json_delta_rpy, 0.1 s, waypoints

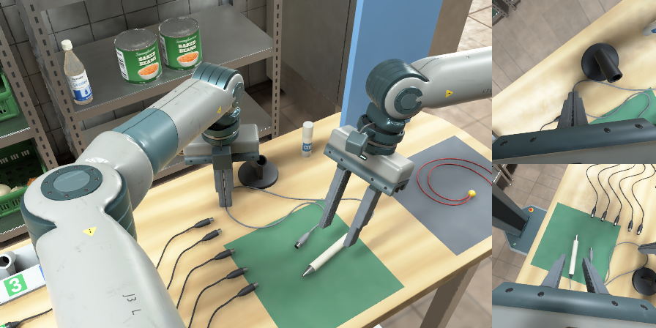R 507 -135 62, -7 33 -94, 98 22 0, 42. L 708 -22 12, 0 0 -100, -44 -90 0, 1. Camera 134 241 718, 63 -34 -70, -50 -87 -3

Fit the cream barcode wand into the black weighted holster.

{"right": {"position": {"x": 0.0, "y": -0.1, "z": 0.0}}, "left": {"position": {"x": -0.5, "y": 0.3, "z": 1.8}, "rotation": {"roll": -1.3, "pitch": -0.3, "yaw": 0.0}, "grip": 0.00}}
